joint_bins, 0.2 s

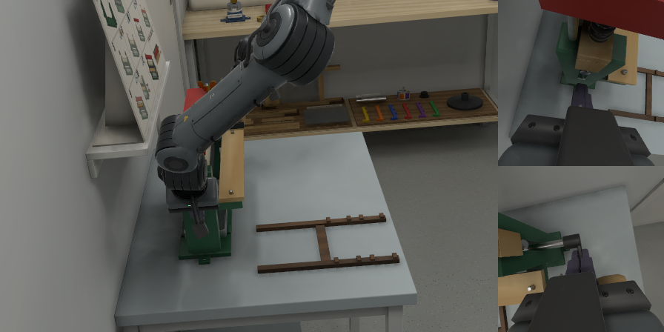R joints 0 45 -66 103 18 -49 58, 322 -210 887, 50 1 -87, 1 -100 0, 7. L joints 25 49 -68 77 -42 9 8, 354 226 882, 1 -61 -79, -100 -1 0, 0. Torso joints 673. Base. Camera 195 1562 1648, 3 -89 -45, -100 1 -9

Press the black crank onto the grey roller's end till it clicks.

130 126 126 129 129 125 128 0 128 128 128 129 128 127 129 1 128 128 128 128
